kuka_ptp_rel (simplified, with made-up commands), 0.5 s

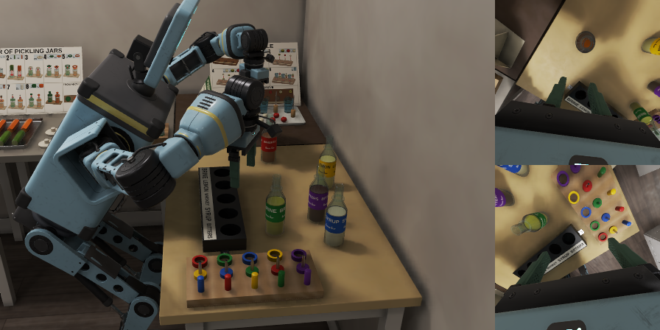R joints 154 59 -89 106 -67 111 -111, 449 -320 260, -1 0 -100, -31 -95 0, 110. L joints 151 46 -89 103 114 -104 96, 474 223 248, 0 -1 -100, 57 -82 1, 42. Torso joints 297. Base. Camera 466 -1449 861, -1 89 -46, 100 1 1

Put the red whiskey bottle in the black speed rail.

R: PTP_REL {A1 -0.18, A2 0.74, A3 -0.03, A4 -0.74, A5 -0.75, A6 0.42, A7 -0.78}
L: PTP_REL {A1 -2.12, A2 -1.55, A3 -4.46, A4 -10.41, A5 -4.86, A6 2.26, A7 4.99}
